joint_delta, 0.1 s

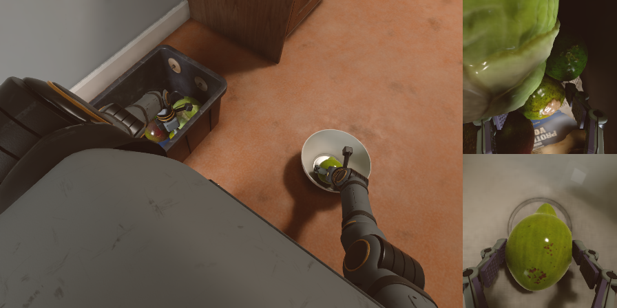R joints 28 -10 24 0 -24 -20, 568 -76 56, 45 17 -87, 37 -93 1, 91. L joints 12 31 31 47 -57 -59, 341 490 36, 0 -13 -99, -35 -93 12, 75. Torso joints 201. Camera 100 37 911, 32 24 -91, 60 -80 0

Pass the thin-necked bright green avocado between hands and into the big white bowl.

R499500502500498500512 L502500497500500498489
